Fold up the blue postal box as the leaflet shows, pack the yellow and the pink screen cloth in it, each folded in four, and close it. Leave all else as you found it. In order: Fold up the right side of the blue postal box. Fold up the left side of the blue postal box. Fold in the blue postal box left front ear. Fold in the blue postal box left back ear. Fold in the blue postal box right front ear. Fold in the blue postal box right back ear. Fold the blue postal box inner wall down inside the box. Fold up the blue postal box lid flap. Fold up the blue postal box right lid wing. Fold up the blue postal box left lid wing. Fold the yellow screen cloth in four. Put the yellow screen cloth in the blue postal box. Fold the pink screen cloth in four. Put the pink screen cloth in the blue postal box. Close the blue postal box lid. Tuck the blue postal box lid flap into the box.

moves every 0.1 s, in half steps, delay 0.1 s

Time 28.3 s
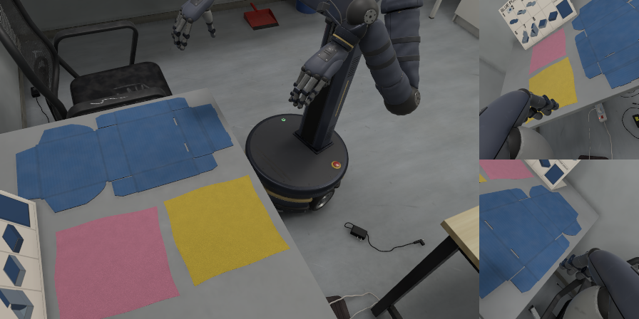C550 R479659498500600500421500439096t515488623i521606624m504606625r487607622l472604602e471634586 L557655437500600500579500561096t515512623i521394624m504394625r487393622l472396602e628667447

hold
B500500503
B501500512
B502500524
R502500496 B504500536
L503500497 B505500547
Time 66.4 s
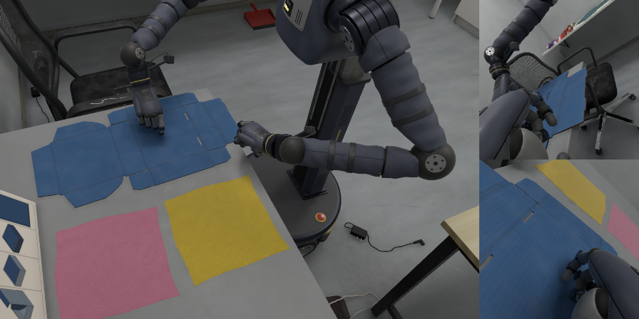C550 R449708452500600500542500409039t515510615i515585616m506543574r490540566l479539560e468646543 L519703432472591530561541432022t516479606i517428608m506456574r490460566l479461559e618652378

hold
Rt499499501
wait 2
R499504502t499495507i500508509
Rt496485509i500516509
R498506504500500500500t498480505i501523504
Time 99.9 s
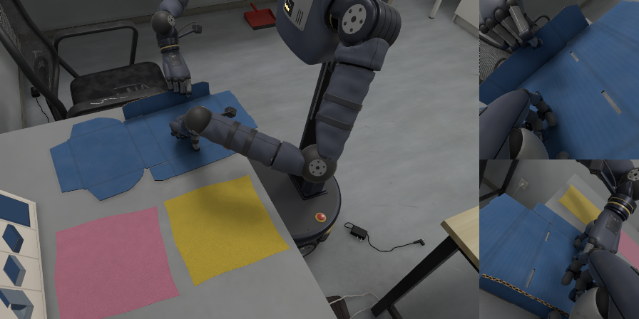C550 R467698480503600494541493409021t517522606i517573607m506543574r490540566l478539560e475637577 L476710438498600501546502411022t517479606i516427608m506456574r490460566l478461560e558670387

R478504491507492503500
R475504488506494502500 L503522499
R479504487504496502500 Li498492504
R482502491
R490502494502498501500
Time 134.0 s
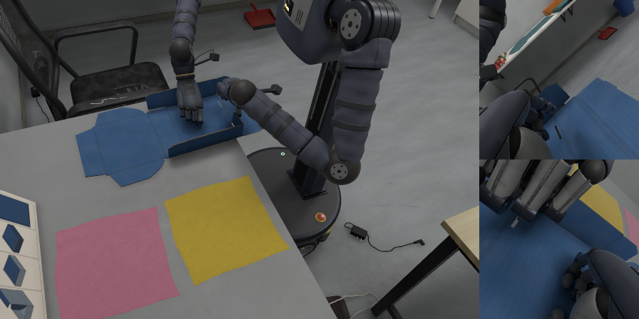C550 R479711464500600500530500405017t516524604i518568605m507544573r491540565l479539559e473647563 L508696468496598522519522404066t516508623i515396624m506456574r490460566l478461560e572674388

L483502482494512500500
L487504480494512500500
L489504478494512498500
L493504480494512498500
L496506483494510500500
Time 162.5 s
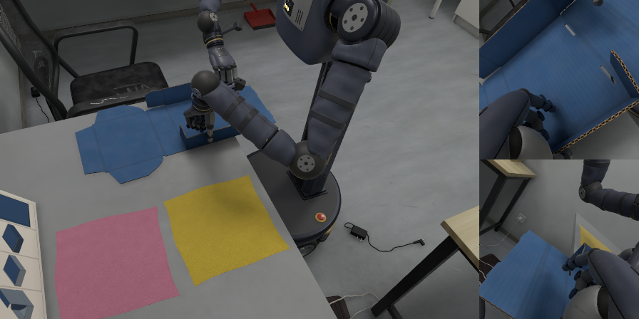C550 R506700494513595472539469413072t515488623i516606623m507544574r491540566l478539560e494633600 L489701436515594468539465415029t513471624i515396624m506456574r490460566l478461560e552669389

hold
hold
Li500497499
hold
Li500496498
hold
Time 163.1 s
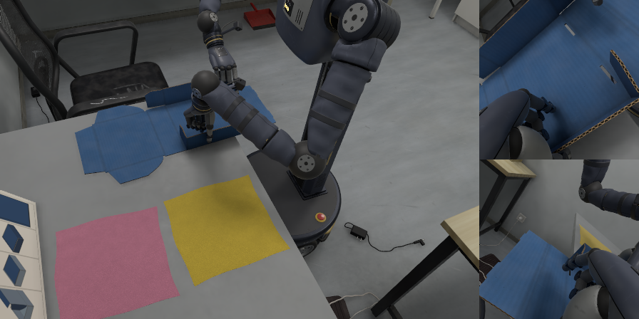C550 R506700494513595472539469413072t515488623i516606623m507544574r490540566l478539560e494633600 L489701436515593468539464415027t513468623i515396624m506456574r490460566l478461560e552669389

hold
hold
hold
L501510498
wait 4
R502498496e493496497
R505496493500502500500
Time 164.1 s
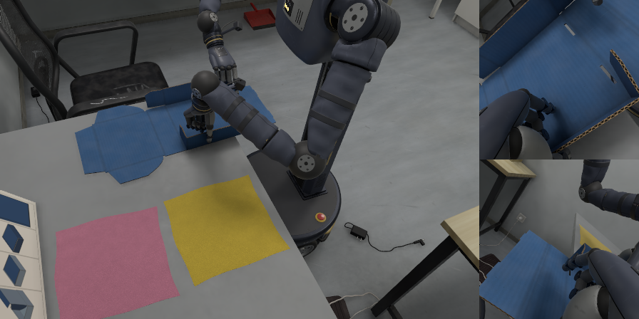C550 R506700494513595472539469413072t515488623i516606623m507544574r490540566l478539560e493633600 L489701436515594468539465415027t512468623i515397624m506456574r490460566l478461560e552669389

R507494488500504500500
R510494485500506500500
R511496479
R511498474
R509500471
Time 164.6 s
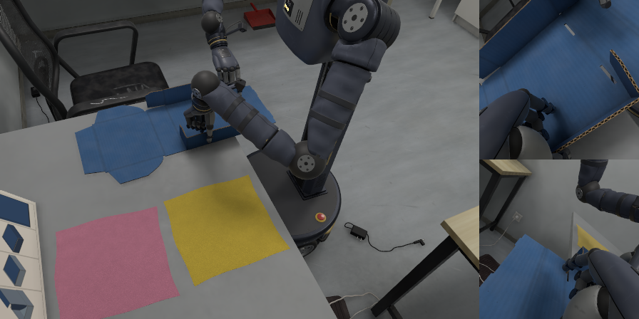C550 R509698489512595471537469412072t515487623i516606623m507544574r490540566l478539560e492635598 L489701436515593468539465415027t512468623i515397624m506456574r490460566l478461560e552669389

R508500471500498500500
R503498471500494500500t501501500
R499498471502492501500
R496496472504492502500t500502500
R495496474506492502500t499501500
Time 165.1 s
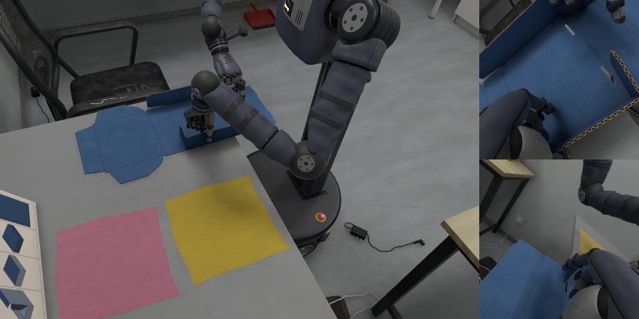C550 R510698481513596473541470414073t516487622i516606623m507544574r490540566l478539560e488641590 L489701436515593468539465415027t512468623i515397624m506456574r490460566l478461560e552669389

R490498477506492502500t499499499
R485498479506490502500t498497499
R482496482505490504500t498498499
R478494485505490504500
R479496489506490502500
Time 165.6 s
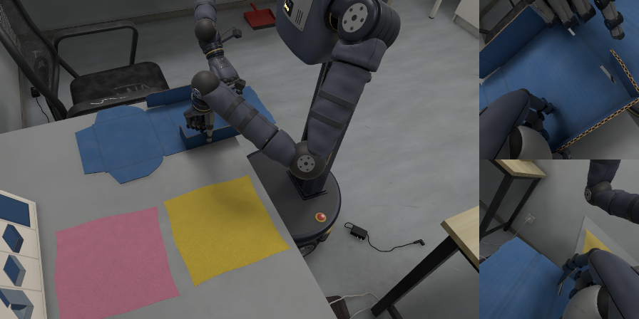C550 R506697476512597479550476417076t516484620i516606623m507544574r490540566l478539560e482643583 L489701436515593468539465415027t512468623i515397624m506456574r490460566l478461560e552669389

R479498494504490502500t498500500
R480500496503490503500
R479500498505490504500t497500500
R478500500506488502500
R477502504504488502500
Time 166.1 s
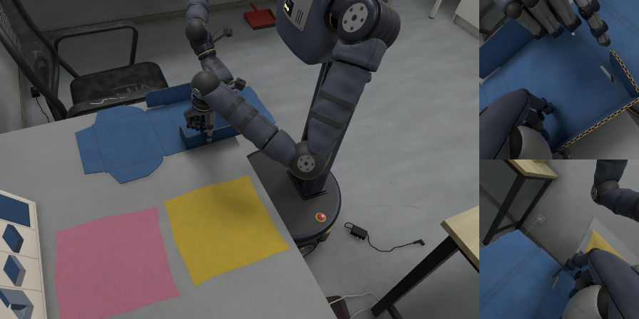C550 R501697476512598485558481421075t515485621i516606623m507544574r490540566l478539560e478643578 L489701436515593468539465415027t512468623i515397624m506456574r490460566l478461560e552669389

R478504506503490503500t497500499
R482506508505490504500
R486506507503490503500
R486506507504492502500
R489504506504494502500t500499500
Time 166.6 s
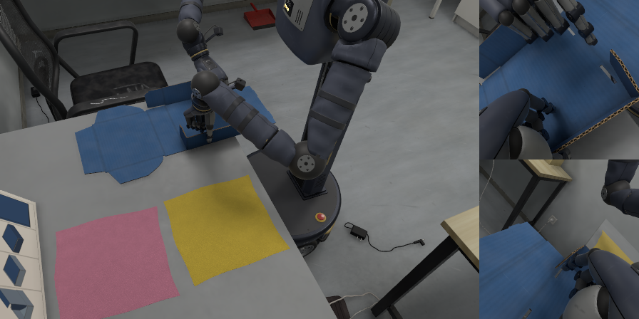C550 R496698478510599489565485426074t513486621i516606623m507544574r490540566l478539560e477642577 L489701436515594468539465415027t512468623i515397624m506456574r490460566l478461560e552669389

R494504504
R497504503t501498499
hold
hold
hold
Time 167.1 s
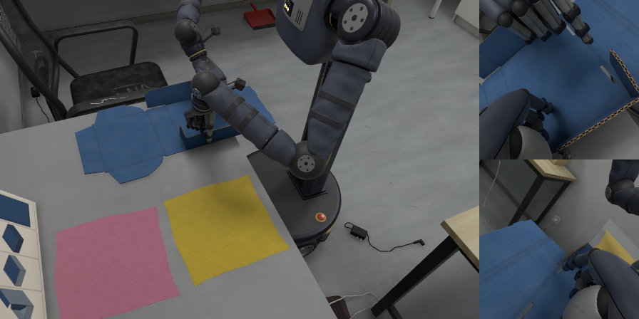C550 R495698478510599490567486427075t514485620i516606623m507544574r490540566l478539560e477642577 L489701436515594468539465415027t512468623i515397624m506456574r490460566l478461560e552669389

Rt502499500
hold
hold
hold
R503490499
R506480500
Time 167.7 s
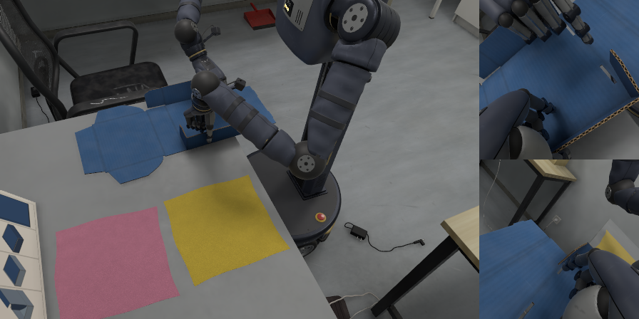C550 R496698478510599490567486427075t515485621i516606623m507544574r490540566l478539560e476641577 L489701436515594468539465415027t512468623i515397624m506456574r490460566l478461560e552669389

R506464502500502500500
R505452504498508499500e495472517
R500446511495516496500
R491450518493520495500
R477466521493522495500t500501501 Lt499499500i500499500
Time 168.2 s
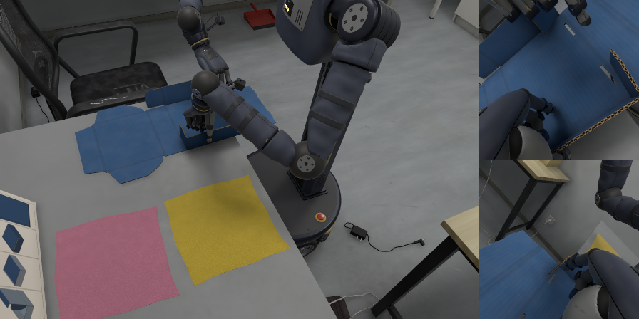C550 R497686480510599486560483422075t515484620i516606623m507544574r490540566l478539560e477635583 L489701436515594468539465415027t512468623i515396624m506456574r490460566l478461560e552669389

R465482518493524495500t500503502 Lt498498499
R453492515495526496500t500503502
R443494513495526496500
R439498508495524496500
R438502503494524498500
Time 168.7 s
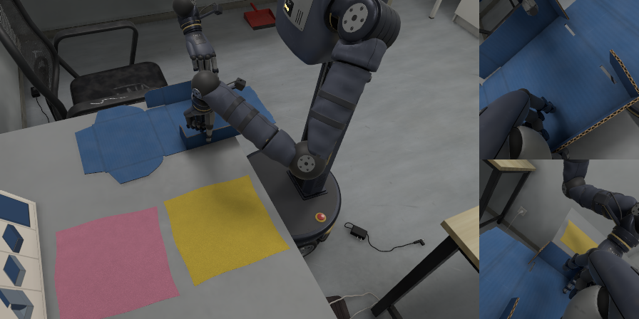C550 R485682484509597479539477411072t516487623i516606623m507544574r490540566l478539560e483630592 L489701436514594468539465415026t511467622i515396624m506456574r490460566l478461560e552669389

R435504502494522500500 Li500499499
R433506501496522500500
R431508496496522498500
R428510492496522498500
R427510488496522498500
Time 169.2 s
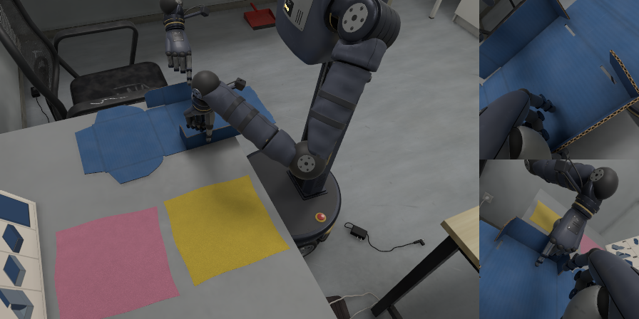C550 R465683484505596472517472406072t516487623i516606623m507544574r490540566l478539560e483631592 L489701436514594468539465415026t511467622i515396623m506456574r490460566l478461560e552669389

R429510484496522500500e487506484
R432512477496522500500e485508479
R435514474496522500500e485514474
R437516468493522501500e484518470
R439520464493522501500
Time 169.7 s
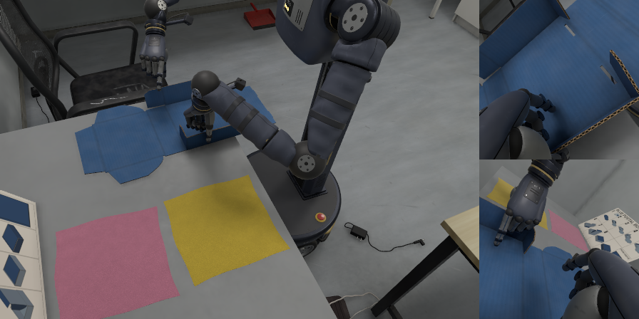C550 R448686478500595468499468405072t516487623i516606623m507544574r490540566l478539560e479635585 L489701436514594468539465415026t511467622i515396623m506456574r490460566l478461560e552669389

R452528470495520502500 L501510498
R467534476496518500500
R480544481496514500500
R486550486497510501500
R494544493499506502500
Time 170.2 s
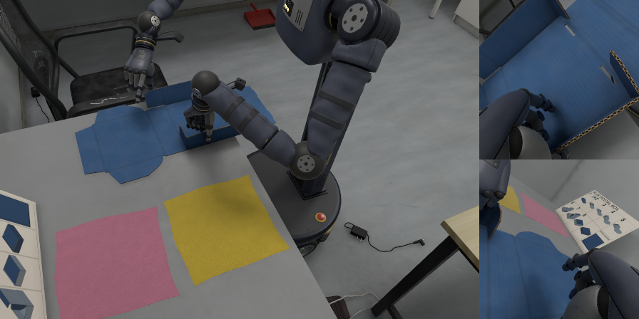C550 R437697471494593464483463409072t516487623i516606623m507544574r490540566l478539560e478642578 L489701436514594468539465415026t511467622i515396623m506456574r490460566l478461560e552669389

R497532497499504502500
R498518499
hold
hold
hold
hold
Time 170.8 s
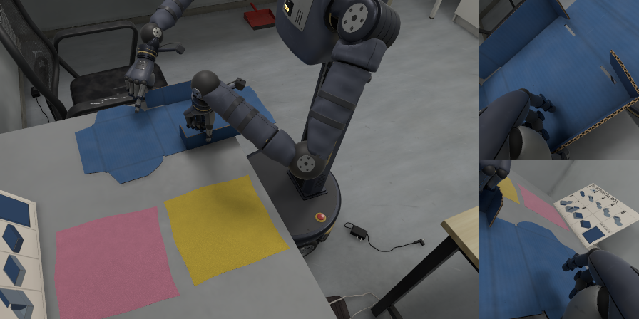C550 R437701470493593463482463409072t516487623i515606623m507544574r490540566l478539560e478644577 L489701436514594468539465415026t511467622i515396623m506456574r490460566l478461560e552669389

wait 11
R500496494500502500500
R502492486
R503490477503502499500
R503488471505504498500e477480482
R504490469505506498500
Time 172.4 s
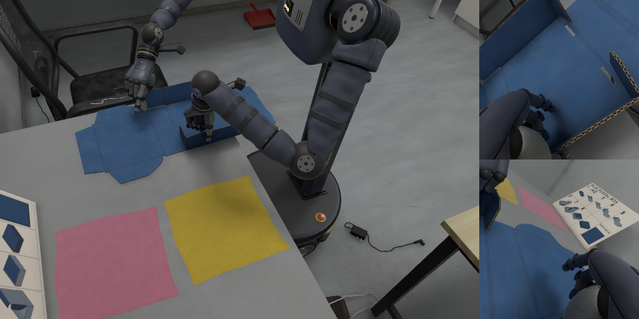C550 R438699466492593465480464409072t515487623i515606623m507544574r490540566l478539560e475641575 L489701436514594468539465415026t511467622i515396623m506456574r490460566l478461560e552669389

R505494467507508499500
R506500468510510497500
R504502474510512497500
R504504480508512497500t500501500
R502504484508514497500
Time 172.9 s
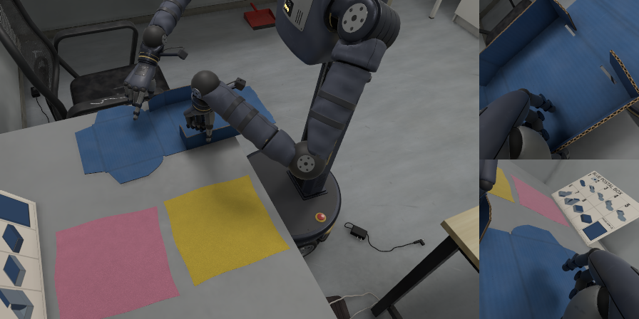C550 R439698459491596473471471409073t515487622i515606623m507544574r490540566l478539560e474644568 L489701436514594468539465415026t511467622i515396623m506456574r490460566l478461560e552669389

R503504486510514496500t500502500
R503504488510512496500
R503504488510512497500t501502500
R505504487510512497500t501500500
R509502489509512495500t501497499
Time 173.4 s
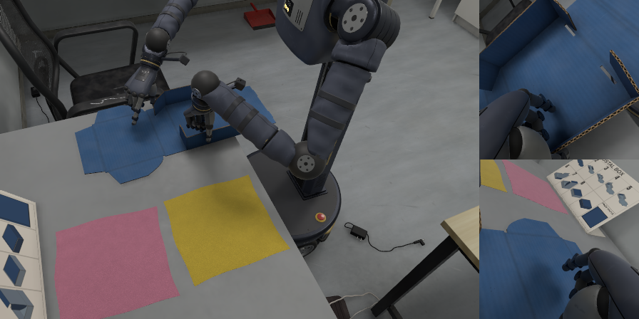C550 R440699456492598482460480411072t514488622i515606623m507544574r490540566l478539560e474648563 L489701436514594468539465415026t511467622i515396623m506456574r490460566l478461560e552669389

R512502492509512495500t501496499
R514500497510512496500
R514498502508514497500
R520498504508514497500t502499499
R524498510509514495500e501502498
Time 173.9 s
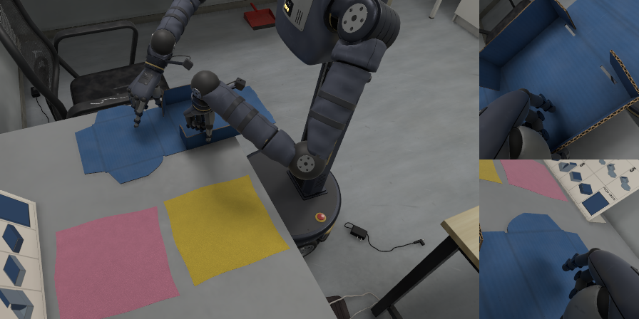C550 R445699456495599491447490416074t513485621i515606623m507544574r490540566l478539560e475651560 L489701436514594468539465415026t511467622i515396623m506456574r490460566l478461560e552669389

R526496515506514496500t503499499
R525496523505514498500t503497499
R523498529503512497500 Lt499498500
R520500532503510499500 Lt498498499
R517504533503508499500t501498500
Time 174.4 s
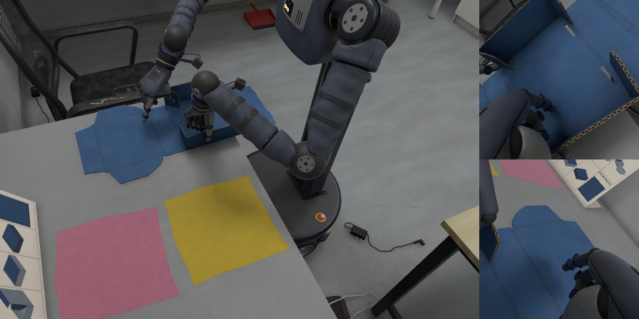C550 R452698463496600496438494422075t516484620i515606623m507544574r490540566l478539560e477652564 L489701436514594468539465415026t510467622i515396623m506456574r490460566l478461560e552669389

R511506531501506498500t500499500
R505506524t499499500
R501504513
R500504506
R499502502500500500500t499500499
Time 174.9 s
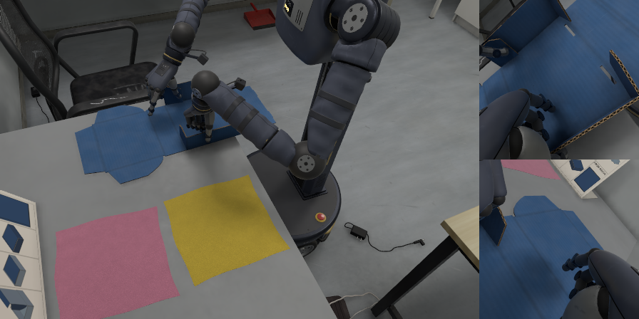C550 R454699468497600496435495424076t516484621i515606623m507544574r490540566l478539560e479652569 L489701436514594468539465415025t509467622i514396623m506456574r490460566l478461560e552669389

Rt499500499
Rt498501500
hold
Rt498500500
hold
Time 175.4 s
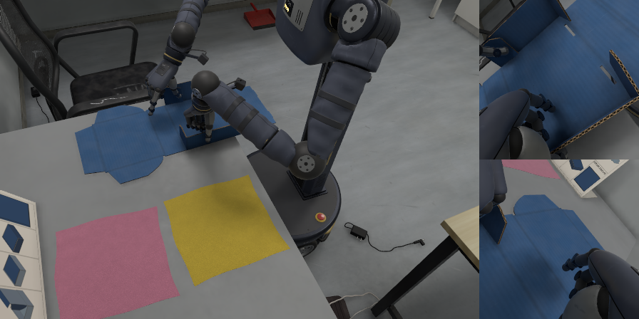C550 R454699468497600496435495424075t515485621i515606623m507544574r490540566l478539560e479652569 L489701436514594468539465415025t509467622i514396623m506456574r490460566l478461560e552669389

hold
hold
hold
R496502498
hold
hold
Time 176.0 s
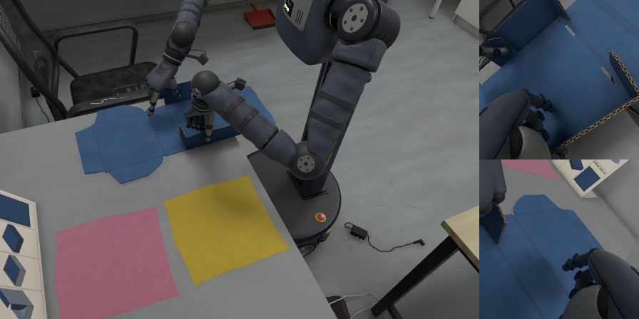C550 R453699468497600496435495424076t515484620i515606623m507544574r490540566l478539560e479652569 L489701436514594468539465415025t509466622i514396623m506456574r490460566l478461560e552669389

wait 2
R496492498t500515503i500485502
R495480496t500519504i499481497
R498466495500496500500i499484493
R499456497500492500500i501487483
R500450506503484499500i501489487
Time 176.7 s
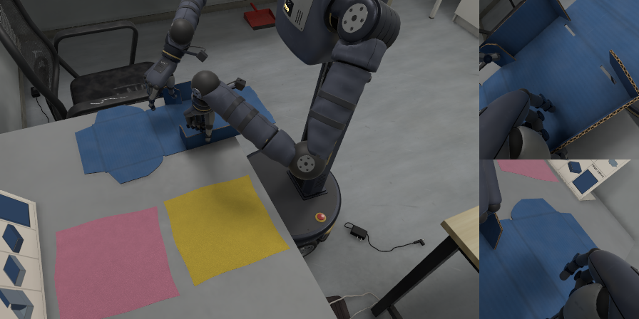C550 R453692467497600496437495422043t515505626i515582615m507544574r490540566l478539560e477649569 L489701436514594468539465415025t509466622i514396623m506456574r490460566l478461560e552669389

R504452512503476497500t500499497i501497493
R508470518503474499500t500505493i500497499
R511490522501474498500t501511485e499470530
R512500524501474498500t501511484e502472531
R515502528503474499500t500508490i500499499
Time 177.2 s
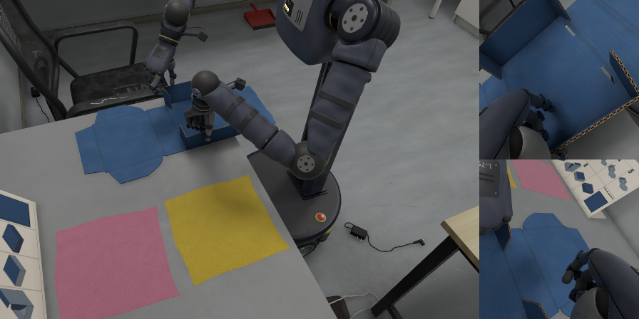C550 R456685472499600497458497409029t516515611i516575608m507544574r491540566l478539560e475640576 L489701436514594468539465415025t509466622i515396623m506456574r490460566l478461560e552669389

R518502531503474499500t499499503i501496498r500500499l501500499
R521502534501474498500t500499501i500500499r499500500l501500500
R522502535501474498500t500501497i500501500
R522504535501474498500t501508494i501496499m500500498r500500498l500501499
R522504531501474498500t501512495i501491497m500500497r500500497l500500497
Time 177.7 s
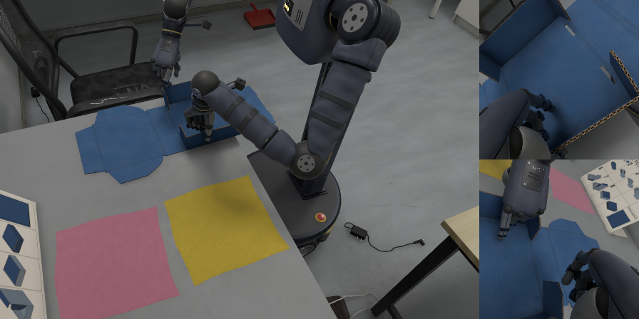C550 R461686481499600498479498402026t516518608i517574607m507544574r490540566l479539559e479634585 L489701436514594468539465415025t509467622i514396623m506456574r490460566l478461560e552669389

R523504529503474499500t500500499i499502501m500500501r500500501l500500501
R522502526503474499500t500496501i499506502r500500502l500500502
R520504521503474499500
R517506516500474500500
R516508513500474500500
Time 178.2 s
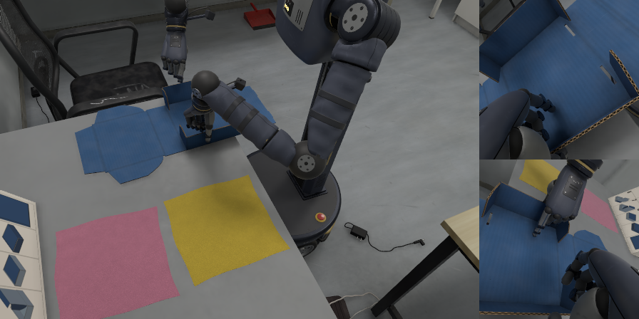C550 R468686488500600499507499400024t516520607i516574607m507544574r490540566l479539560e481631589 L489701436514594468539465415025t509467622i514396623m506456574r490460566l478461560e552669389

R516512513501474498500
R515516510501474498500
R514520508500474500500
R512524507500474500500
R511532505501478498500
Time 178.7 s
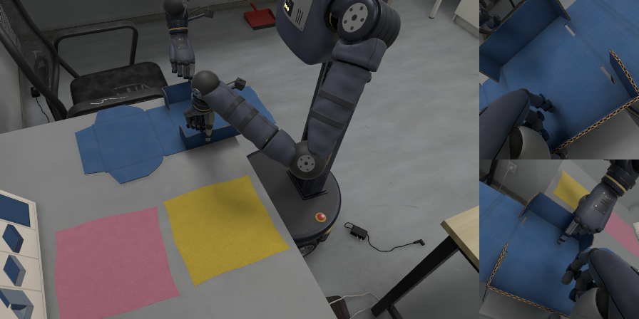C550 R472690491500600499529500404024t517520607i516574607m507544574r490540566l479539560e481632589 L489701436514594468539465415025t509467622i514396623m506456574r490460566l478461560e552669389

R508538501501484498500
R504536502500490500500
R502528501500494500500
R500514500500496500500
R501504498
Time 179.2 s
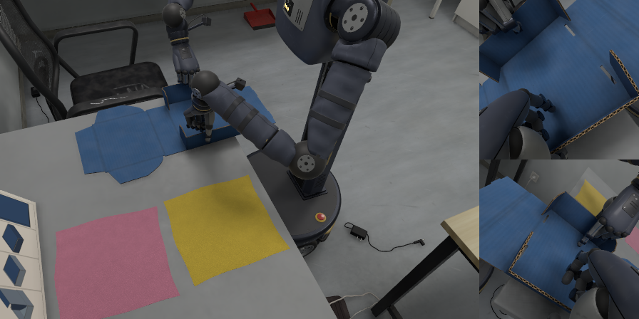C550 R474699492500600500540500409024t517520607i516574607m507544574r490540566l479539560e481635587 L489701436514594468539465415025t509467622i514396623m506456574r490460566l478461560e552669389

hold
hold
Rt500503500i500496500
R499500497t500504500i500495500
R500500494i500495500
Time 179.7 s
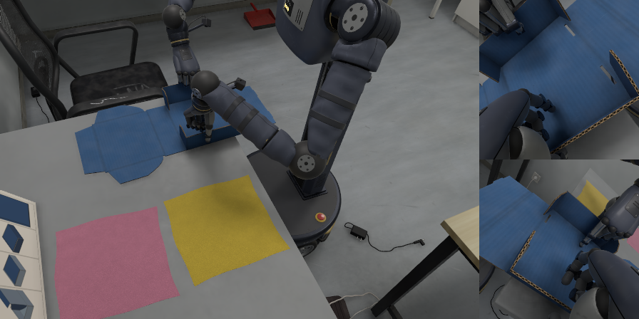C550 R475699491500600500541500409019t516523607i517570607m507544574r490540566l479539560e481636587 L489701436514594468539465415025t509467622i514396623m506456574r490460566l478461560e552669389

R501500492t501503500i501495500
R502500490t501503500i501495500
R504500491i500495500
R504500491t500503499i500495500
R502500490t500503499i500495500
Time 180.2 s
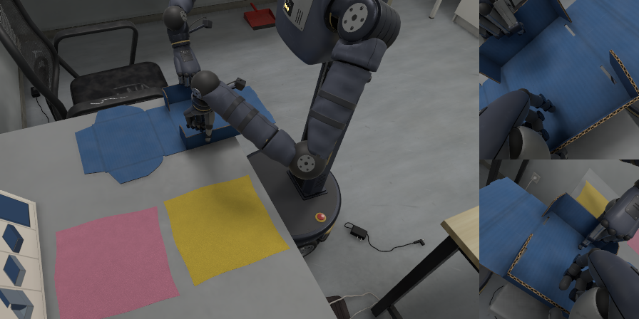C550 R476699489500600500541500409011t517527606i518563608m507544574r490540566l479539560e480637585 L489701436514594468539465415025t509467622i514396623m506456574r490460566l478461560e552669389

R502500490t500501500i501495500
R501502492t500498500i501495500e492496493
R502502494i501495500e493496495
R500500496i500495500
Ri500495500
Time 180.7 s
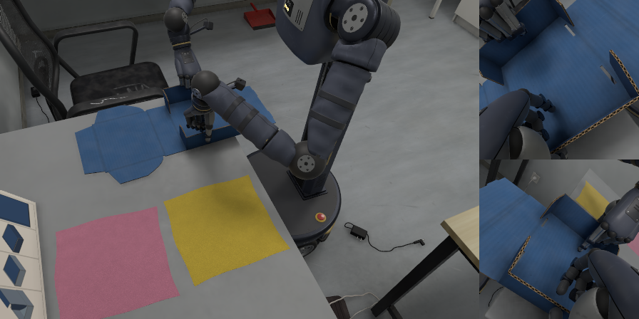C550 R476699487500600500541500409009t517525606i519556608m507544574r490540566l479539560e479637584 L489701436514594468539465415025t509466622i514396623m506456574r490460566l478461560e552669389

Ri501495500
Rt500504499i500498498m500500499l500500499
Rt500509498i501495496m500500497r500500497l500500497
Rt501513495i502492493l501500497
Rt501511496i502492495m500500497r500500497l501501497
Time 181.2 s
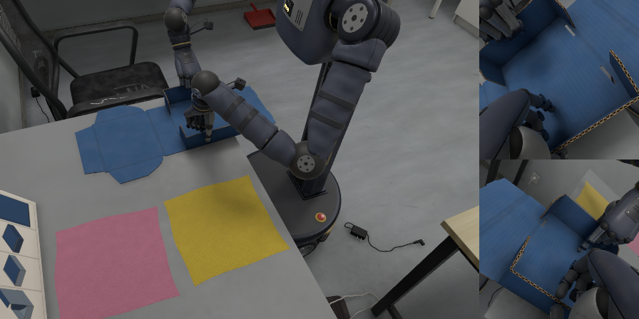C550 R476699487500600500541500409000t518533605i520548604m507544572r490540564l479539557e479637584 L489701436514594468539465415025t509467622i514396623m506456574r490460566l478461560e552669389

Rt501511496i502490496m500500497r500500497l501501498
Rt501511495i502489494m500500497l501500498
Ri503488493m500500497r500500497l500500498
Rt502511493m500500497l500500498
Rm500500497r500501497l500500498
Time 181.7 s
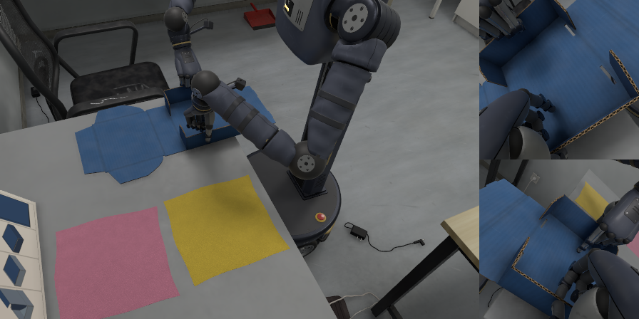C550 R476698487500600499541499409000t517535606i520549606m507544567r490540559l479540554e479636584 L489701436514594468539465415025t509466622i514396623m506456574r490460566l478461560e552669389

hold
Ri503488492m500500497r500501498l500501498
L501508498
R498504499 L501506498
R498502499m500501499r499501499l500501499 L501504498
L499502497
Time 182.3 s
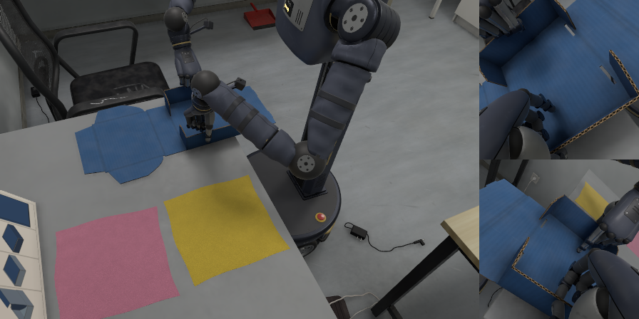C550 R476698487500600499541499409000t518535606i520549606m507544563r490541557l478541551e479636584 L489701436515593468539464415026t509466622i514395623m506456574r490460566l478461560e552669389

R494502498 L494502498
R491502496r500502499 L491502496
R483502493 L484504491
R476502490 L479504489i500502501
R472502489 L473504487
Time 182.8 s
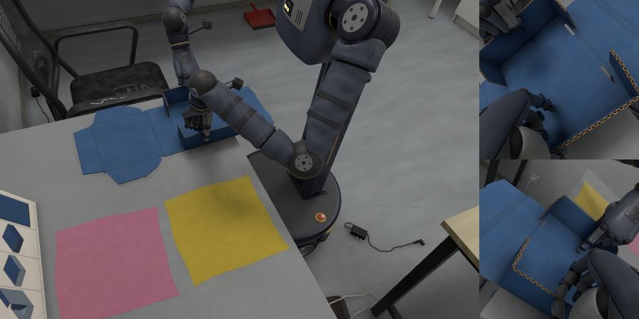C550 R474698486500600500541499409000t518535606i520549606m507545562r490543555l478542551e478637582 L487701435515593467539463415026t509466621i515394623m506456574r490460566l478461560e549668389

R468502487 L469504485
R468502487 L468504487
R468502487 L468504487
R468502487 L469504485
R468502487 L467504485
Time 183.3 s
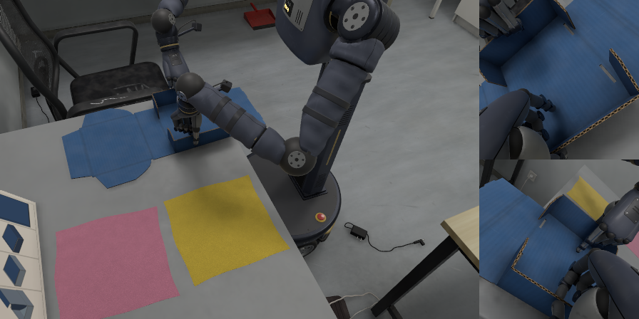C550 R466698483500600500541499409000t518535606i520549606m507545562r490543555l478542551e475638577 L479701432515593467539463415026t509466621i515395624m506456574r490460566l478461560e544666390

R468502487 L469504485
R468502487 L469504485
R470502488 L471504486
R474502489 L475504488
R481502492 L481504492
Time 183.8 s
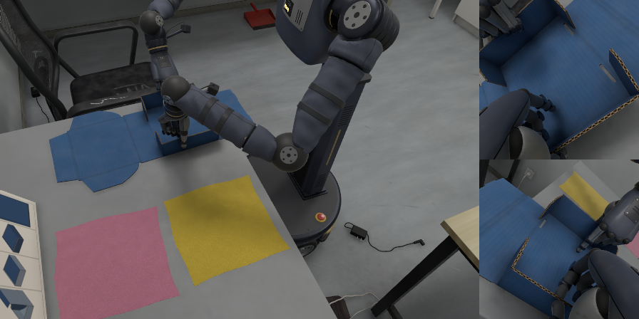C550 R457698479500600500541499409000t518535606i520549606m507545562r490543555l478542551e473639572 L470701428515593467538463415026t509466621i515395623m506456574r490460566l478461560e539663391

R487502495 L487504495
hold
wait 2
L499506497
L499510497
Ri503487491 L499512497
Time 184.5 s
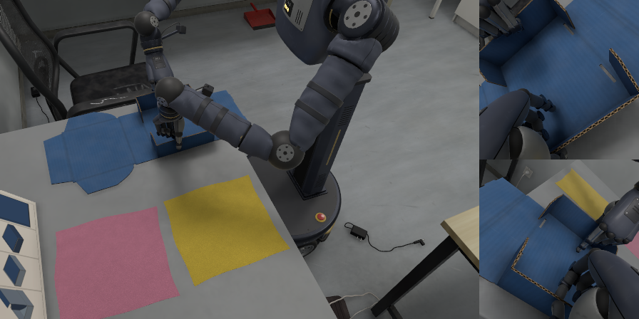C550 R455698478500600499541499409000t517535606i520549606m507545562r490543555l478542551e472639571 L469701428515593467539464415026t509466622i515395624m506456574r490460566l478461560e538663391

L501514498
hold
hold
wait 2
L501514498
hold
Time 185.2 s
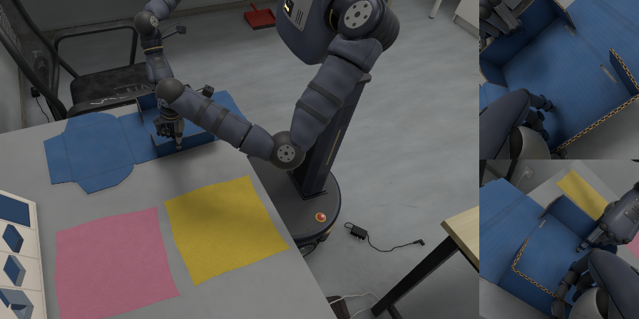C550 R455698478500600500541499409000t517535606i520549606m507545562r490543555l478542551e472639571 L469701428514594468539465415026t509467622i515396624m506456574r490460566l478461560e538663391

hold
R499502502t501509496i502490493
R498502504t500503499i501496498
R496502505t500499500i500501500
R497502507t500497500i499502501
R495498507t500496500i499503501
R496496505t500496500i499504501
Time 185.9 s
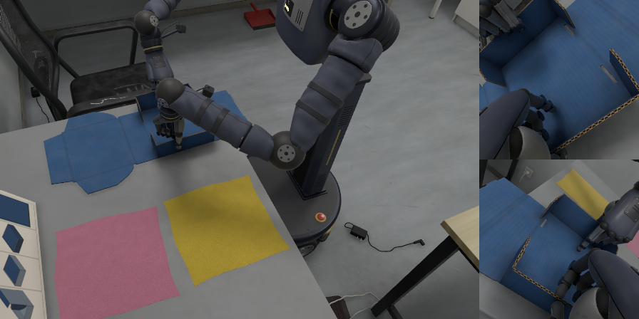C550 R455698480500600500541500409001t517532607i519551607m507545562r490543555l478542551e472639572 L469701428514594468539465415025t508467622i515396624m506456574r490460566l478461560e538663391

R495492502t500490501i498516500m500499505r500498504l500498504
R496492500t498483504i497523500m500498507l500499503
Rt497484510i496527508m499498508r500498507l501498506
R498498499t499481515i498525517m499500506r500499504l501500503
Rt501476512i499525515m500501504l500500503
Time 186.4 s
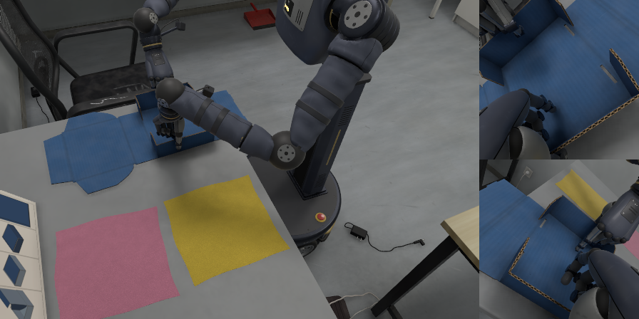C550 R455696480500600500541500409039t515510618i515585619m506543572r490541562l478540556e472638573 L469701428514594468539465415025t508467622i515396624m506456574r490460566l478461560e538663391

Rt503479505i501520505r500500502l500500502
Rt500488500i501512499m500500501
R498500499t498495499m500500501r500500502 L500516496
R498494499r500500502l501500501e498488499 Le500494504
R498486499e498478499 Le502488505
